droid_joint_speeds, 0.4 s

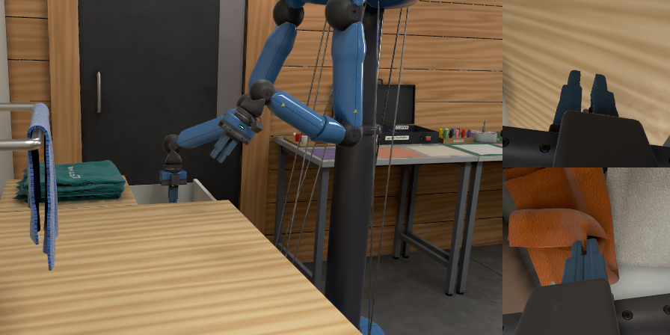R joints 11 15 54 5 -70 -102, 484 -274 737, 0 8 -100, 100 0 0, 4. L joints 4 -13 132 3 -85 -95, 457 226 1029, 56 -2 -83, -83 3 -56, 14. Torso joints 787. Base. Camera 902 1785 1384, -32 -92 -23, -95 32 4

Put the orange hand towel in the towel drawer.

[-0.38, 0.01, 0.03, -0.49, 0.00, 0.56, 1.00, 0.00, 0.00, 0.00, 0.00, 0.00, 0.00, 0.85, 0.000, 0.000, 0.000, 0.000]
